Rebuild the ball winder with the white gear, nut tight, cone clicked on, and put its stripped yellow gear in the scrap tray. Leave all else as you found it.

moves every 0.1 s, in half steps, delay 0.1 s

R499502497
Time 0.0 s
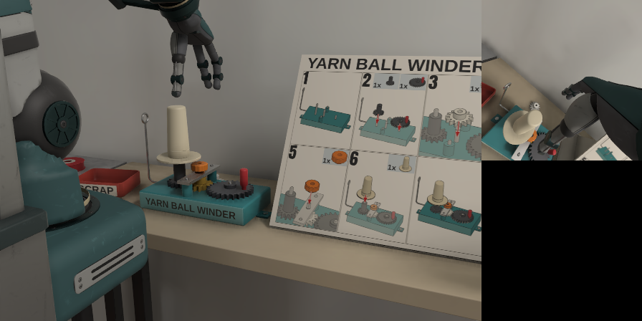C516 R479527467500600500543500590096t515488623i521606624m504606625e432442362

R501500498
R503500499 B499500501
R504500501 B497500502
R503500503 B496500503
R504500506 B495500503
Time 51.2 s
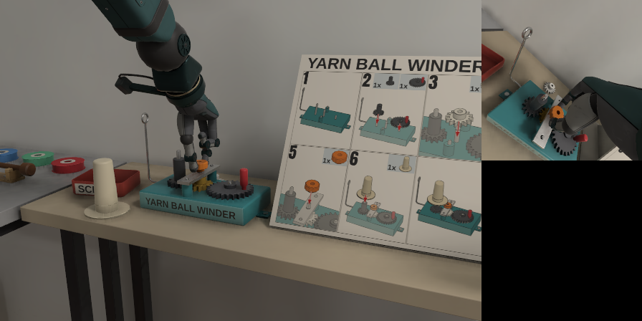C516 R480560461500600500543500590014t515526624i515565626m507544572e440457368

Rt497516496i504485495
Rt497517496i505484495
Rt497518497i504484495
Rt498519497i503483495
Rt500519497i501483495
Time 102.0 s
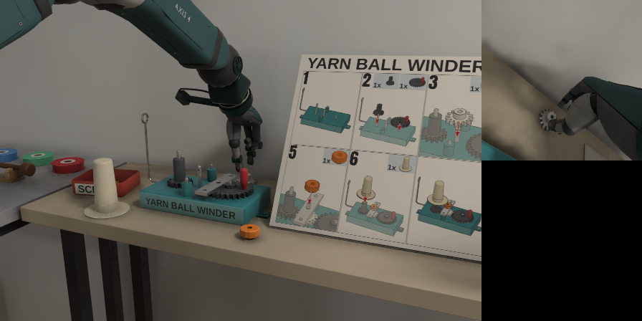C516 R501569489501600503547497588018t516523624i515570626m507544574e452484389

hold
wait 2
R500508500
R500516500
R501522498
R501524498
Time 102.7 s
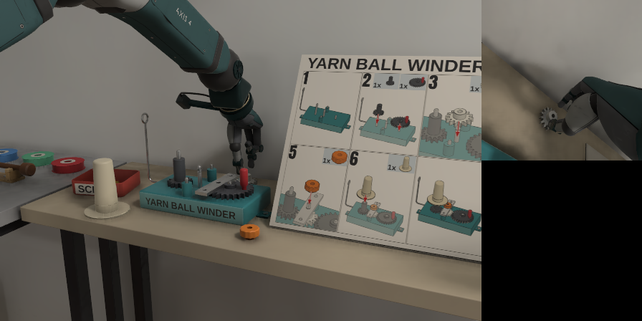C516 R501571489501600503547497588018t516523624i515570626m507544574e452486389

R500518500
R500512500
R500506500
hold
hold
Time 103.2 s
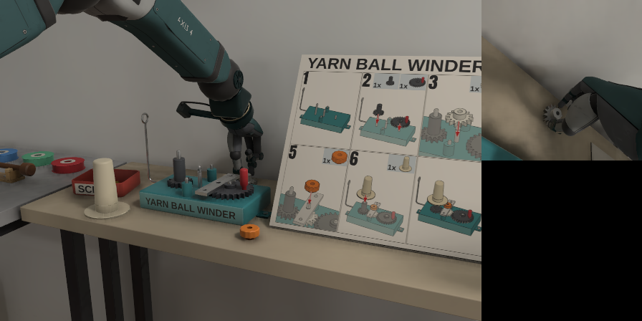C516 R501575489501600503547497588018t516523624i515570626m507544574e453487390

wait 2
Rt500505500i500494500
hold
Rt500505500i500494500
Rt499504500i500494500
Rt499504500i500494500
Rt500501500i500497499
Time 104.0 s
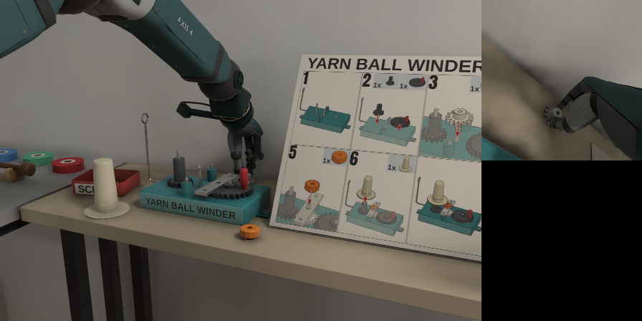C516 R501574489501600503547497588010t515529624i515563626m507544574e453487390

Rt501505498i501494497m500500499
Rt502510497i502491496m500500497
R500498500t501511497i501491497
R499486497m500500497
R496472494m500500497
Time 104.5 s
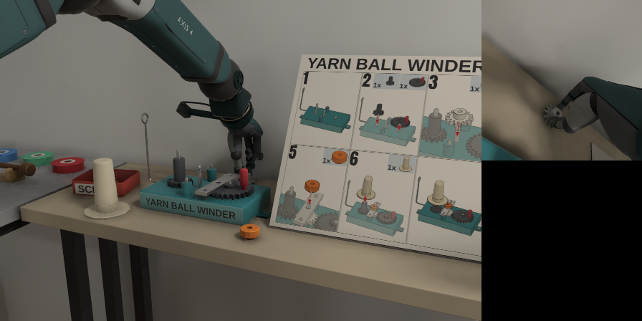C516 R501574489501600503547497588008t515529624i516560625m507544572e453487390

R491460489m500500497
R484452478m500500497
R476446465
R467444453500498500500t502510497m500500497
R460448444
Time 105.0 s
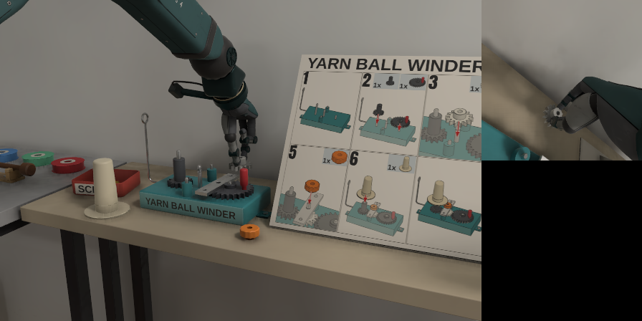C516 R497563484501600503547496588008t515530624i516561625m507544568e449476384

R455454439m500500497
R452462435500498500500
R451474437t501509498m500501497
R456488443497498501500
R466504455497498501500
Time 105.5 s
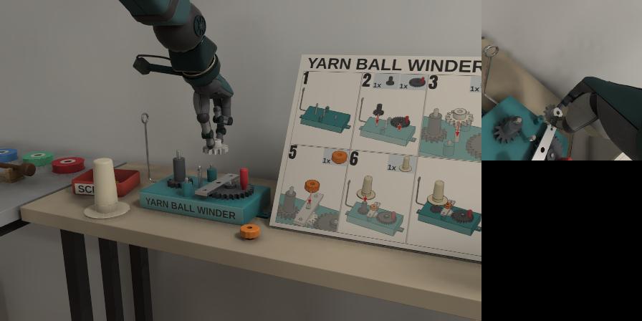C516 R486551468502600505545495589008t516530624i515561625m507545564e441458370

R479518470
R487522483
R494520494
R498512499
hold
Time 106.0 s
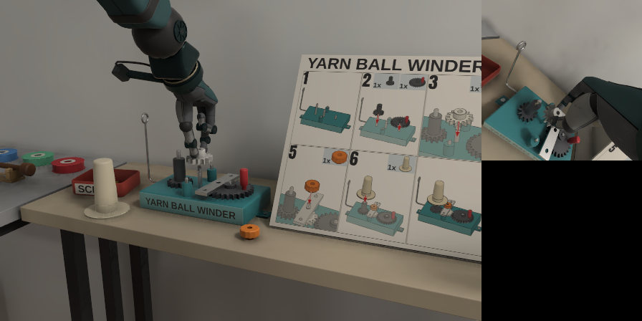C516 R480554461501600504544496590008t515530624i515561625m507545562e438455365

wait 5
R501502498
R501504498
R501508498
R500512500
R500514500
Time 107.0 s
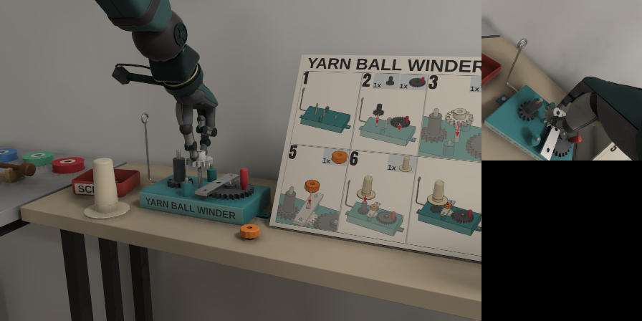C516 R480555461501600504544496590008t515530624i515561625m507545562e438455366

R500514500
R500512500
R500512500
R500514500
R500514500
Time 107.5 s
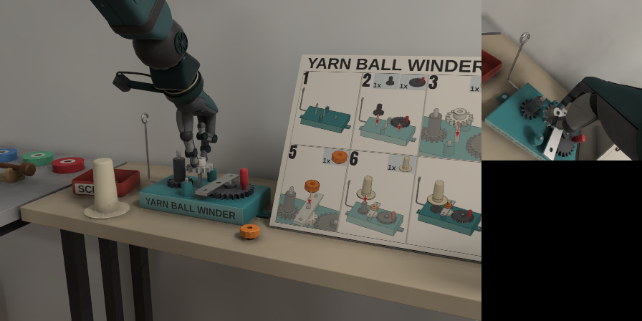C516 R480558461501600504544496590008t515530624i515561625m507545562e439456367

R500514500
R500516500
R500520500
R501504503
R500504500
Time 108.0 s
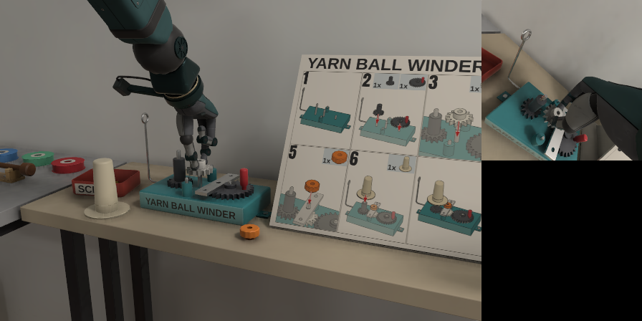C516 R480559461501600504544496590008t516530624i516561625m507545562e439457368

Ri502490497
hold
hold
hold
hold
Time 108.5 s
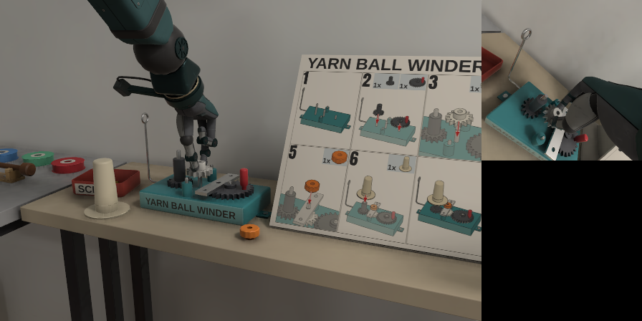C516 R480560461501600503544496590008t515530624i516560625m507545562e439457368

R500502500500498500500
R498504499499498497500
hold
R500506500
R500506500500500500500
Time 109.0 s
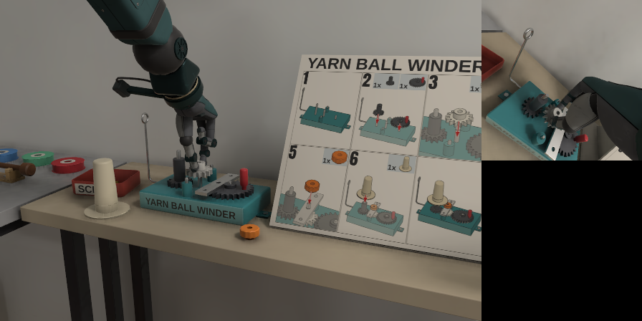C516 R480560461502600503543496590008t515530624i516561625m507545562e439457368

R500506500
R500508500
R500508500
R500510500
R500510500
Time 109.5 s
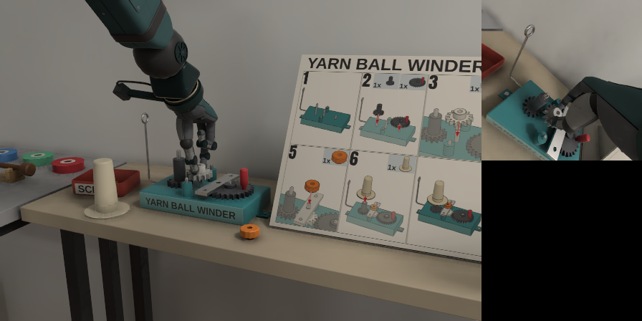C516 R480561461502600503543496590008t515530624i516561625m507545562e440457368

R500512500
R500512500
R500512500
R500512500
R500512500
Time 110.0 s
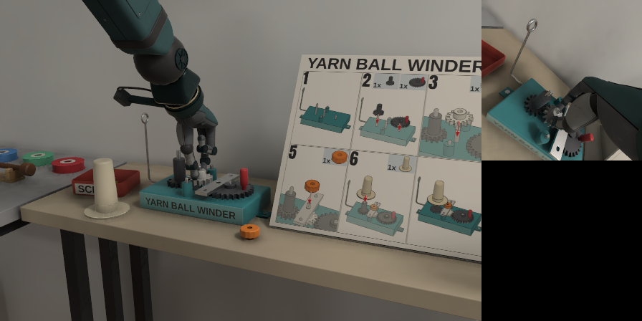C516 R480564461502600503543496590008t515530624i516561625m507545562e440458370

R500510500
R500510500
R500508500
R500506500
hold
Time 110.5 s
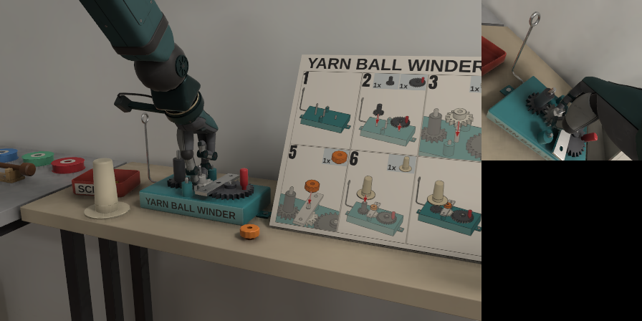C516 R480566461502600503543496590008t515530624i516561625m507545562e441459371

hold
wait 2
Rt501507498i500493498
R500500500t500502500i500498500
Rt500499500i500501500
Rt500497500i501503500
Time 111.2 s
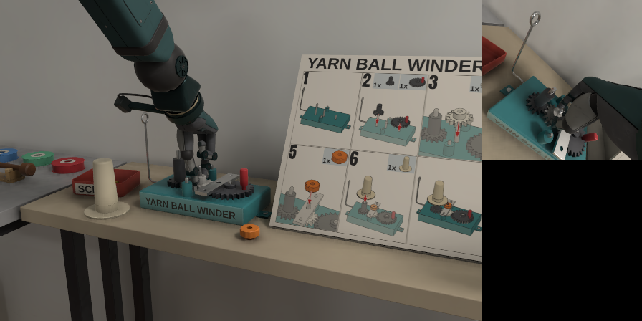C516 R480566461502600503543496590010t515529624i516562626m507545562e441459371

R500500500t500495500i500506500m500500501
R500496500t500494500i500508500m500500502
R500488500t500497500i499506500m500498507
R500480500m500498507
R500468500m499499508
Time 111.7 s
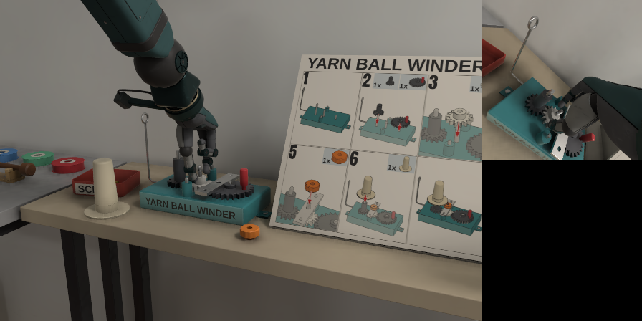C516 R480564461502600503543496590018t515523624i515570625m507544567e440459370

R503462499
R515468492500504500500m500500502
R528482484500506500500m500500502
R534504482500506500500
R528520484500506500500
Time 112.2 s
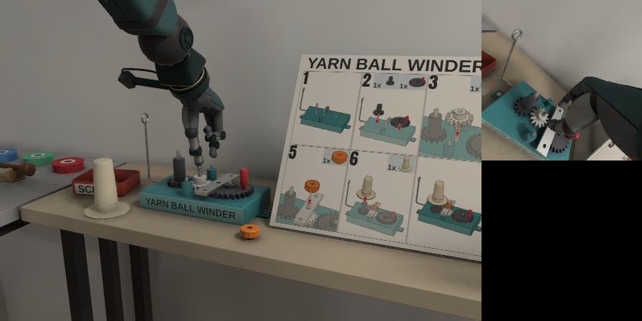C516 R485557458502600503546496589018t515523624i515571625m506543574e440456366

R521526488
R513520492500502500500
R508512496
hold
hold
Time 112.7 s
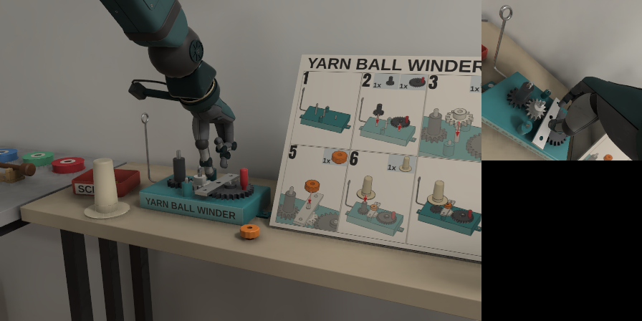C516 R488561456502600503548496588018t515523624i515571625m506543574e442457366

R500502500
hold
Rt500493501i500509500m500501505
Rt499474501i500530497m499512524
Rt498456493i501545489m497546539
Rt500452483i505545483m498577528
Rt501466482i504529485m499573507
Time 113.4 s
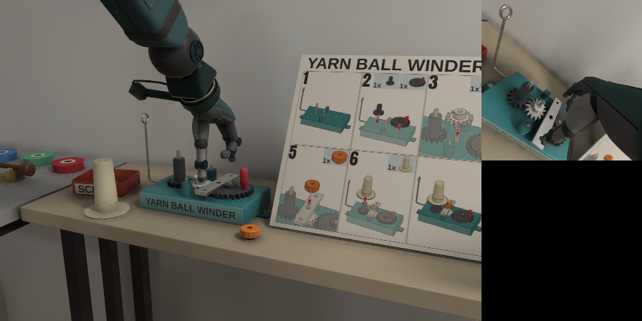C516 R488561456502600503548496588085t514490623i516608619m504570610e442457367

Rt498483487i504514491
Rt501494494
Rt501498498
R500504500t502503503i501495505m500495505
R500510500497500501500t500512510i500489510m500489510
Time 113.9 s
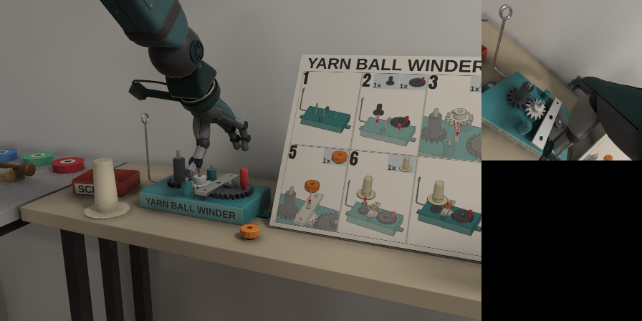C516 R488561456502600503548496588096t515464607i521629607m504630609e442457367

R500518500i500488509m500488509
R500520500498498499500t500510507i500493505m500494504
R500520500498498499500t500503502m500499500
R500522500t500496497i500497502m500499500
R500522500497498501500t500494496i500498501m500497502
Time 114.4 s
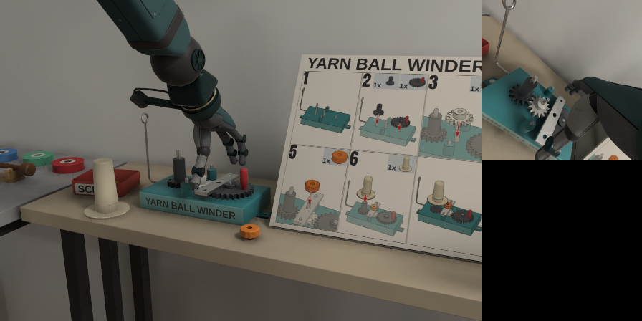C516 R488565456502600501547498588096t515477617i521617617m504619617e443458368

R500522500t500501500
R500520500
R500518500500500500500
R500514500t500502501i500499500
Rt500504502i500496502m500498501
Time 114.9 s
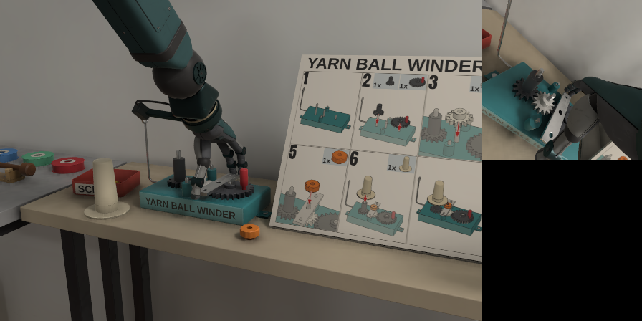C516 R488570456502600500547499588096t515477617i521615618m504616620e444461371

R500504500t500501501i500500501m500501500
Rt500502501i500501500m500499500
Rt500499500m500501500
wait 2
Rt500505502i500495503m500495503
hold
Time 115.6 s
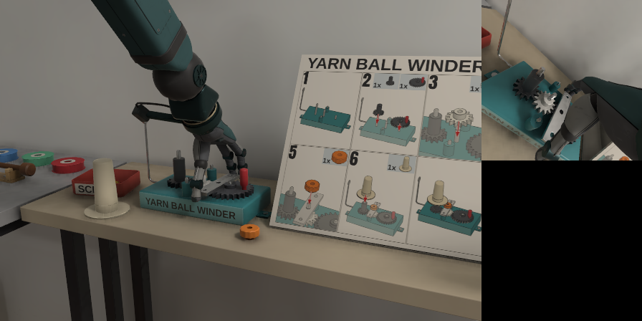C516 R488570456502600500547499588096t515478618i521615619m504616620e444461371

Rt500504502i500495503m500494503
Ri500496502m500496502
Rt500499500i500498501m500499501
Rt500501500i500496502m500499501
Rt500506501i500494502m500497500
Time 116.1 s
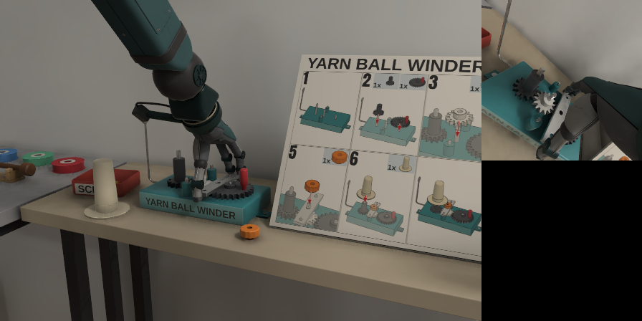C516 R488570457502600500547499588096t515482620i521610622m504609624e444461371

Rt500510502i500492502m500496500
Rt500508502i500493502
Rt500507502i500491503m500496501
hold
hold
hold
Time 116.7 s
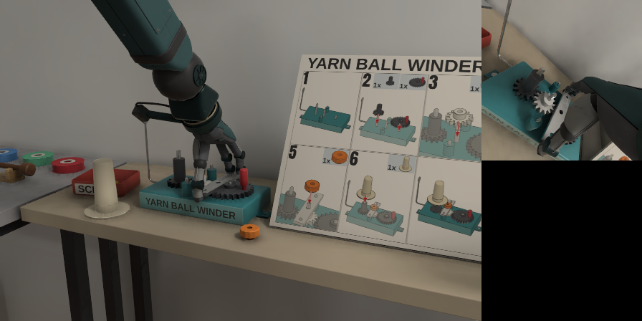C516 R488570457502600500547499588096t515486621i521610622m504608624e444461371

R500496500
R500488500
R500476500
R497466501
R491456503500498500500
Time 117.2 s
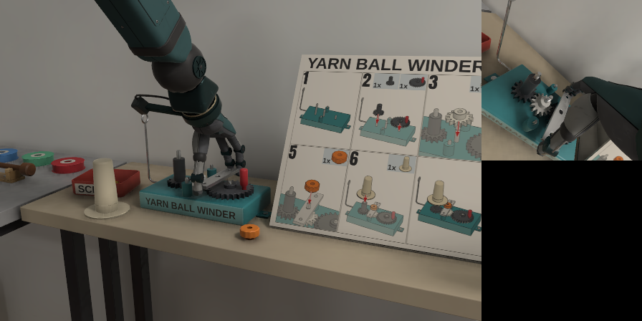C516 R488566456502600500547499588096t516486621i521610622m504608624e444460370

R482452509500496500500
R470464513500494500500
R465480518500492500500
R470504515
R480518510500496500500
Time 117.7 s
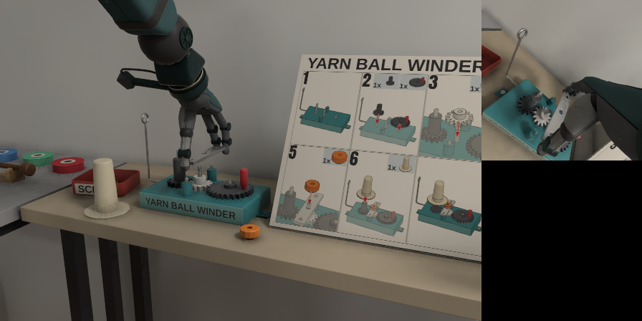C516 R481557459502600500542499591096t516486621i521610622m504608624e440456366

R490522505t498505501m501495501
R497516503
hold
R500504500
hold
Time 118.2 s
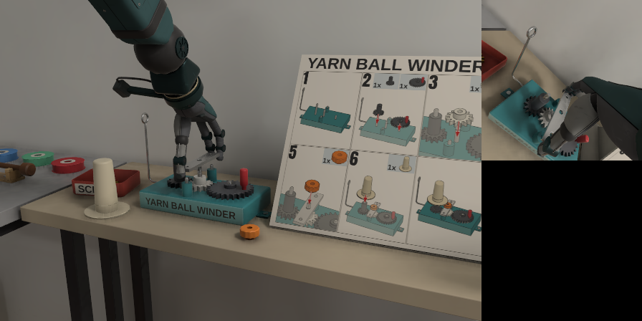C516 R480561460502600500541499591096t515486621i522610622m505608624e439457368

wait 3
R499502502501502503500
R499504502t500505501m500495501
R500506500
R500506500500500500500
R500506500
